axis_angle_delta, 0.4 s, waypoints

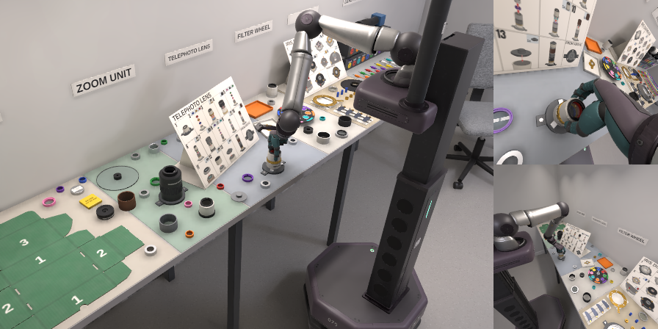R 399 240 71, 1 1 -100, 78 -63 0, 46, tips 15 14 125, 24 75 126, 6 75 126, -10 43 55, -22 42 51. Base. Camera -526 1434 1056, 55 -61 -57, -73 -68 3

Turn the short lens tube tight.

position: -0.2 -0.1 0.0; rotation: 0.00 0.02 -1.00 58.0; gripper: 3.2; thumb: 0.2 2.0 -0.3; index: -0.2 -0.8 -0.1; middle: 0.0 -0.6 -0.2; ring: 0.0 -0.1 0.0; little: 0.1 -0.1 0.1
base: 0.0 0.0 0.0
